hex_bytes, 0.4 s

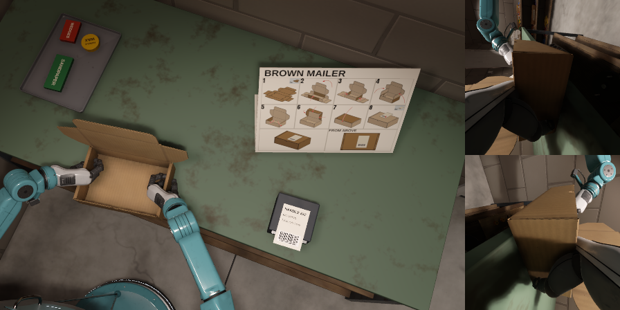R -181 1334 317, 21 72 66, -94 -3 33, 8, tips 12 34 123, 21 54 123, 4 59 124. L -412 1327 371, 19 71 68, -97 6 22, 6, tips 18 -36 123, 20 -56 123, 5 -58 123. Base. Camera 2173, 0 96 29, 100 0 0

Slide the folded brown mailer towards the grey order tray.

800800800800800800FFF80080080080080080080080080084B80883F800800800FFF80C8128088047DC8138007ED814800800800
